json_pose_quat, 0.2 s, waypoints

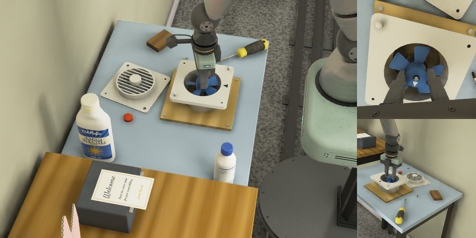R 430 43 820, 0 0 -100, 32 -95 0, 33. Camera 279 1111 1932, 13 -63 -77, -98 -20 0
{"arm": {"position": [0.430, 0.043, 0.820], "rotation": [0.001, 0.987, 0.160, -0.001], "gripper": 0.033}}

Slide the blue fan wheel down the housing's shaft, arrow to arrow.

{"arm": {"position": [0.430, 0.043, 0.813], "gripper": 0.000}}
